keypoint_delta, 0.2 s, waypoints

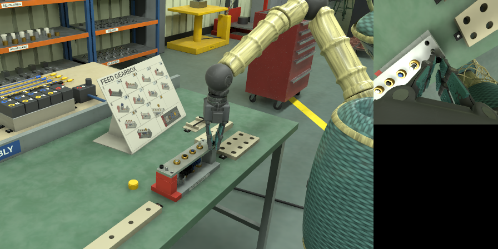R 118 595 1101, 1 100 0, 100 -1 3, 13. Base. Camera 1527, 2 44 90, 100 -4 0

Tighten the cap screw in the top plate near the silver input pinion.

R505499500495500489505500511 B500500500
